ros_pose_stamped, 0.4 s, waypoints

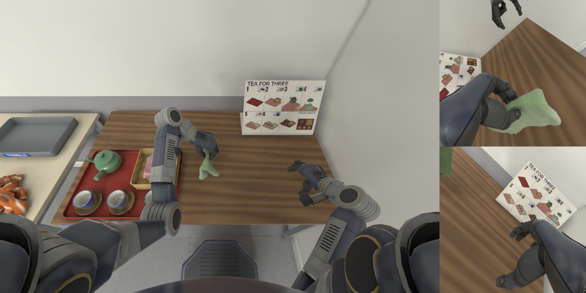R 366 -297 171, 15 3 -99, 98 15 16, 79, tips 15 0 125, 24 93 126, 6 94 126, -10 40 66, -21 40 59. L 477 52 173, 0 1 -100, -2 100 1, 6, tips 15 -38 124, 23 -59 125, 6 -58 124, -11 -42 56, -22 -41 51. Base. Head 0 54. Camera 105 -1 766, 58 0 -81, 0 -100 0
right_pose: {position: {x: 0.3660, y: -0.2973, z: 0.1715}, orientation: {x: 0.651, y: 0.755, z: 0.061, w: 0.049}}
right_gripper: {position: 0.0791}
right_thumb: {thumb_x: 0.0150, thumb_y: -0.0003, thumb_z: 0.1247}
right_index: {index_x: 0.0242, index_y: 0.0934, index_z: 0.1256}
right_middle: {middle_x: 0.0065, middle_y: 0.0942, middle_z: 0.1257}
right_ring: {ring_x: -0.0098, ring_y: 0.0401, ring_z: 0.0660}
right_little: {little_x: -0.0210, little_y: 0.0395, little_z: 0.0590}
left_pose: {position: {x: 0.4769, y: 0.0521, z: 0.1732}, orientation: {x: -0.011, y: 1.000, z: 0.004, w: 0.002}}
left_gripper: {position: 0.0055}
left_thumb: {thumb_x: 0.0154, thumb_y: -0.0378, thumb_z: 0.1238}
left_index: {index_x: 0.0231, index_y: -0.0587, index_z: 0.1251}
left_middle: {middle_x: 0.0060, middle_y: -0.0579, middle_z: 0.1244}
left_ring: {ring_x: -0.0105, ring_y: -0.0425, ring_z: 0.0560}
left_little: {little_x: -0.0218, little_y: -0.0414, little_z: 0.0512}
base: {forward: 0.0000, left: 0.0000, turn_left: 0.000}
head: {pan: -0.002, tilt: 0.951}

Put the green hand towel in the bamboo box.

right_pose: {position: {x: 0.3662, y: -0.2974, z: 0.1713}, orientation: {x: 0.651, y: 0.755, z: 0.061, w: 0.049}}
right_gripper: {position: 0.0792}
right_thumb: {thumb_x: 0.0151, thumb_y: 0.0003, thumb_z: 0.1247}
right_middle: {middle_x: 0.0064, middle_y: 0.0937, middle_z: 0.1257}
right_ring: {ring_x: -0.0098, ring_y: 0.0402, ring_z: 0.0662}
right_little: {little_x: -0.0214, little_y: 0.0397, little_z: 0.0586}
left_pose: {position: {x: 0.4894, y: 0.0759, z: 0.1730}, orientation: {x: -0.011, y: 1.000, z: 0.005, w: 0.002}}
left_gripper: {position: 0.0000}
left_thumb: {thumb_x: 0.0184, thumb_y: -0.0646, thumb_z: 0.1117}
left_index: {index_x: 0.0211, index_y: -0.0457, index_z: 0.1200}
left_middle: {middle_x: 0.0054, middle_y: -0.0459, middle_z: 0.1184}
left_ring: {ring_x: -0.0108, ring_y: -0.0428, ring_z: 0.0556}
left_little: {little_x: -0.0213, little_y: -0.0413, little_z: 0.0515}
base: {forward: -0.0001, left: 0.0000, turn_left: 0.000}
